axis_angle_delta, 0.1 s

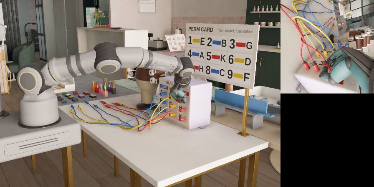R 639 -106 123, 47 -4 -88, 1 100 -5, 2, tips 16 29 89, 16 49 92, 6 38 52. Base. Camera -204 -1055 486, 53 81 -25, 83 -55 0

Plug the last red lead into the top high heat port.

position: 1.7 -0.1 0.1; rotation: -0.09 -0.51 -0.85 0.5; gripper: 0.0; thumb: 0.1 1.9 -1.2; index: 0.4 -2.1 -1.5; middle: 0.0 0.0 0.0
base: 0.0 0.0 0.0
